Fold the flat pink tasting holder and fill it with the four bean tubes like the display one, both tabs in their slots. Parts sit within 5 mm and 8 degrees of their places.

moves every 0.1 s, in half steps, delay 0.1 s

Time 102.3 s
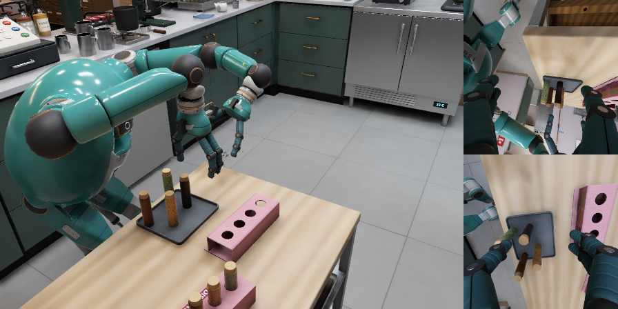C531 R476624447500600501582500442092t500444645i512554647m488554647e415581405 L485636495443567453573516434126t500575645i512426647m488426647e481599587

hold
hold
hold
hold
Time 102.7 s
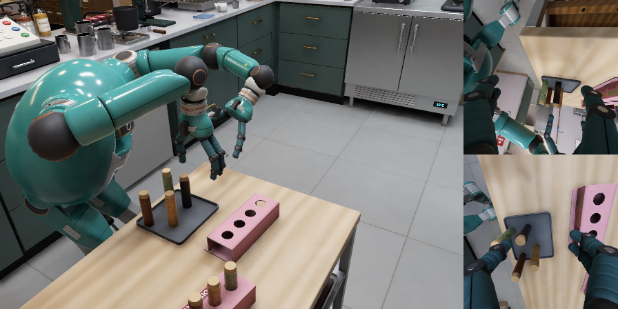C531 R477624446500600501582500442092t500444645i512554647m488554647e415581404 L486636495442567453573516434126t500575645i512426647m488426647e481599586

hold
hold
hold
R495502504500506500500t500510500i500493500m500493500
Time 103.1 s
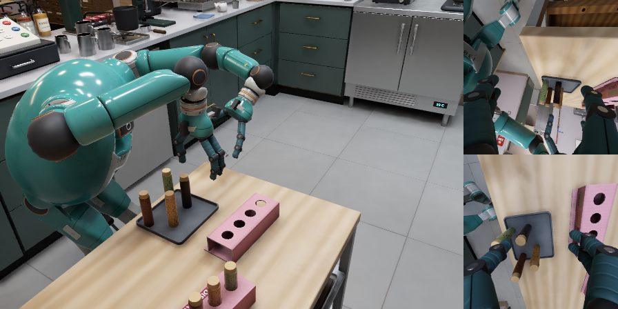C531 R477625446500600501582501442092t500444645i512554647m488554647e415581404 L486636495442567453573516434126t500575645i512426647m488426647e481599586

R491504505500514500500t500513500i500489500m500489500
R485506510500524500500t500511500i500489500m500489500
R478508514500530500500t500506500i500489500m500489500
R476508515498534501500t500504500i500488500m500488500
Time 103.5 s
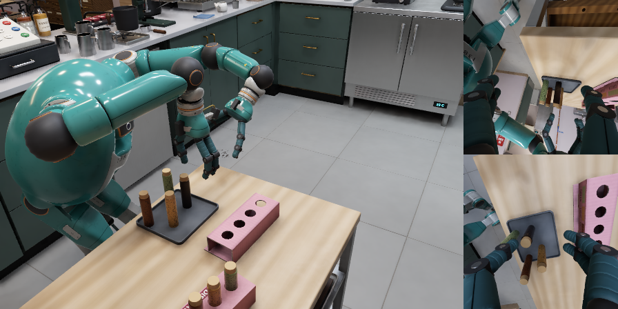C531 R474626448500600501573500432069t500456645i512543647m488543647e414581404 L486636495442567453573516434126t500575645i512426647m488426647e481599586

R476508515498536501500t500504500i500495500m500495500
R478510517500536500500t500508500i500495500m500495500
R478510517500534500500t500505500i500496500m500496500
R481506511500526500500t500505500
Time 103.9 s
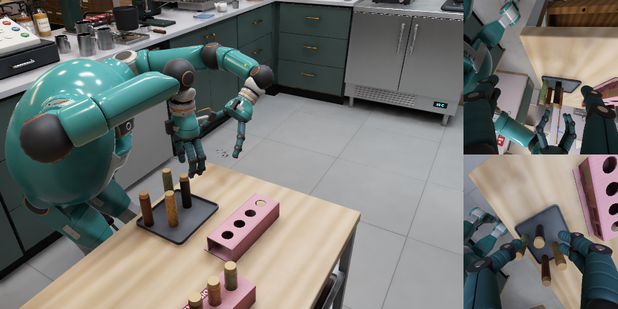C531 R469628452500600500550500413053t500464645i512534647m488534647e412581403 L486636495442567453573516434126t500575645i512426647m488426647e481600586

R490504506500518500500i500497499m500497499
R495502504t500507499i500495499m500495499
R498502501t500502500i500500499m500500499
Ri500501500m500501500
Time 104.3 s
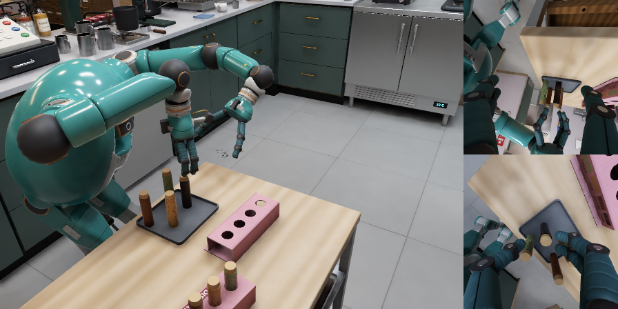C531 R467628453500600500543500410045t500468645i512530646m488530646e411581403 L486636495442567453573516434126t500575645i512426647m488426647e481599586

hold
Rt500499500
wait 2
R496512490t500508500i500492500m500492500
R493526480t500512500i500489500m500489500
R494536484t500512500i500489500m500489500
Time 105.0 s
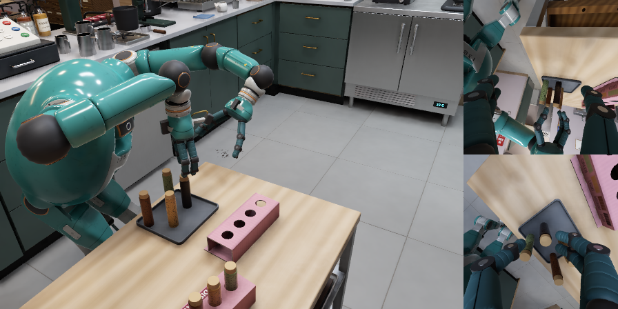C531 R467630451500600500543500410039t500471645i512528646m488528646e409583402 L486636495442567453573516434126t500575645i512426647m488426647e481599586

R496538495t500502500i500499500m500499500
R500528500t500504498i500497499m500496499
R501516502t500503500i500497500m500497500
hold
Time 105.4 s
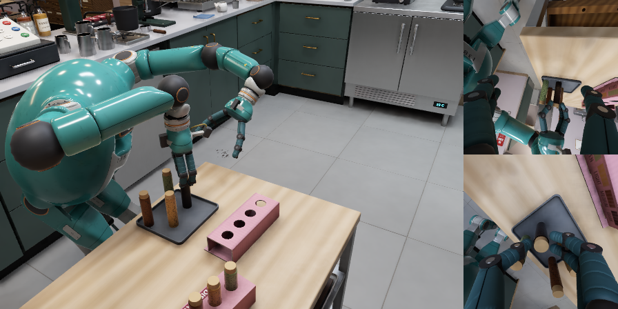C531 R466637450500600500543500410026t500478645i512522646m488522646e408584401 L486636495442567453573516434126t500575645i512426647m488426647e481600586

Rt500503501i500497501m500497501
Rt500501500i500499500m500499500
R500498500t500506498i500495499m500495499
R500486500t500511495i500491497m500491497
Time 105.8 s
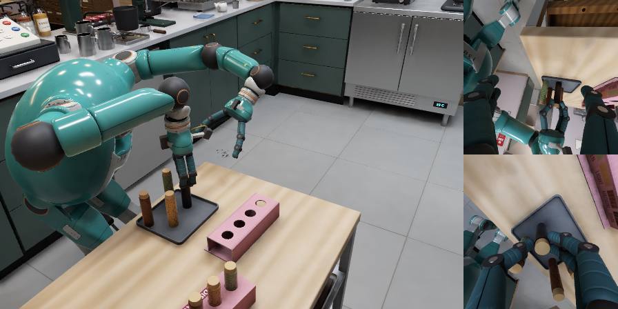C531 R466637450500600500543500410018t500482645i512518646m488518646e409584401 L486636495442567453573516434126t500575645i512426647m488426647e481599586

R502470499t500512495i500491497m500491497
R505450493t500511496i500491497m500491497e500484506
R511436482t500510497
R525440462500494500500
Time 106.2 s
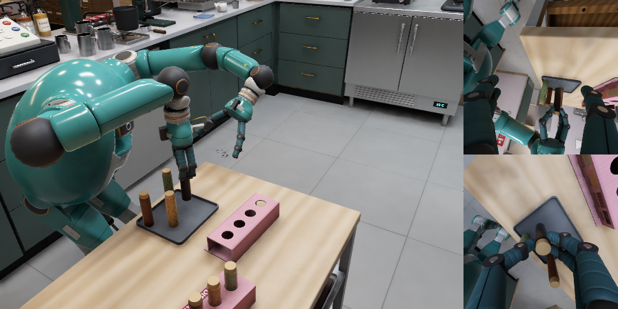C531 R467627448500600500543500410016t500484645i512517646m488517646e409582402 L486636495442567453573517434126t500575645i512426647m488426647e481600586

R539456442500488500500t500509497i500492497m500492497
R552476425500482500500m500493498
R559492416500474500500t500508497i500493498
R560502413498470501500t500507497i500494498m500494498
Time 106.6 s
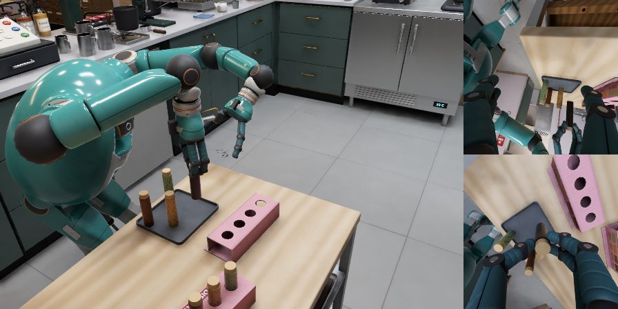C531 R478621433500600501555501416016t500484645i512517646m488517646e411582403 L486636495442567453573516434126t500575645i512426647m488426647e481600586

R559504416499470498500
R553508424499474498500t500507498
R543512436499480498500e525500510
R528512459
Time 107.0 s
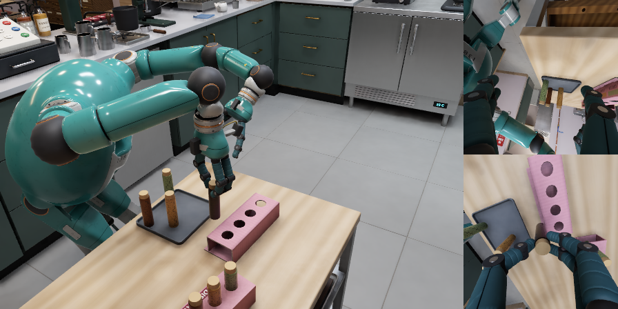C531 R490623417499600501570501428016t500483645i512517646m488517646e418583405 L486636495442567453573516434126t500575645i512426647m488426647e481599586

R517508477499496498500
Ri500495498m500495498
Rt500506497
R500500500499500498500t500506498
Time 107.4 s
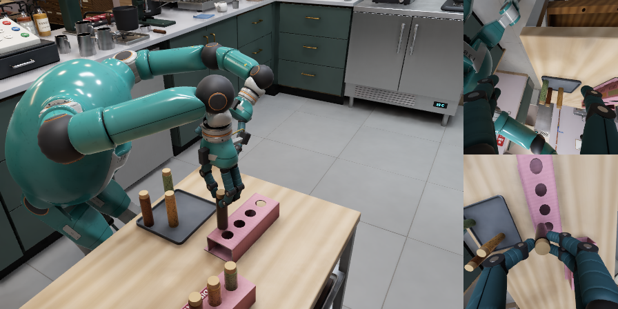C531 R492624414500600500571500430016t500483645i512517646m488517646e419583405 L486636495442567453573516434126t500575645i512426647m488426647e481600586

Ri500495499
Rt500507497i500494498
Rt500508497
Rm500494498
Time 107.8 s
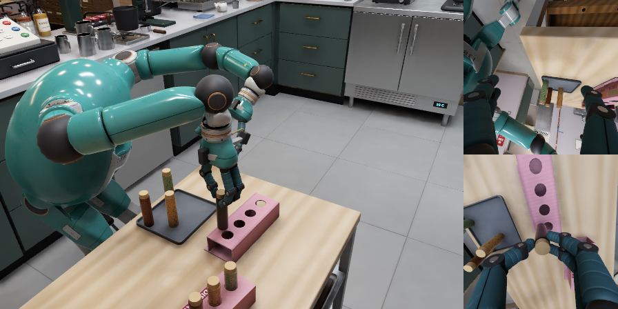C531 R492624414500600500571500430016t500483645i512517646m488517646e419583405 L486636495442567453573516434126t500575645i512426647m488426647e481600586

hold
hold
R511500485
R520500474
R515504481
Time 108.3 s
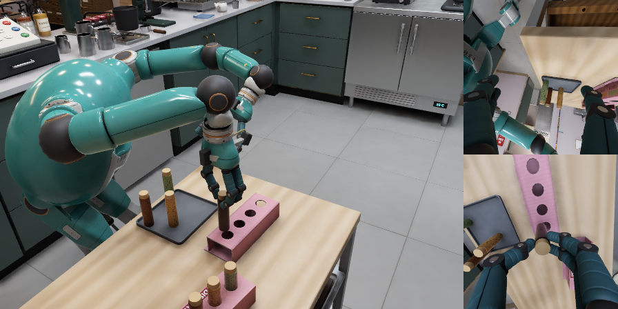C531 R494624411500600500571500429016t500483645i512517646m488517646e421583406 L486636495442567453573516434126t500575645i512426647m488426647e481600586

R505508493
R499510498
R500512500
R500522500
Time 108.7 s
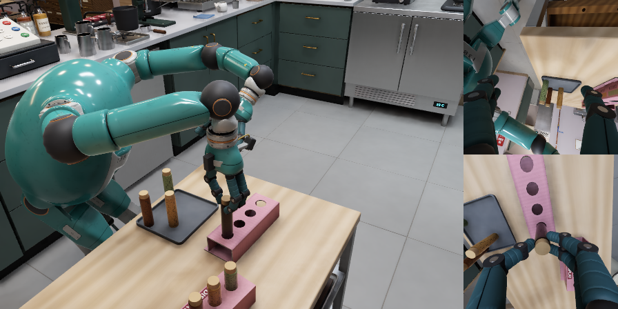C531 R495626410500600500571500430016t500483645i512517646m488517646e421584406 L486636495442567453573516434126t500575645i512426647m488426647e481600586

R500534500
R500546500
R500550500
R500538500
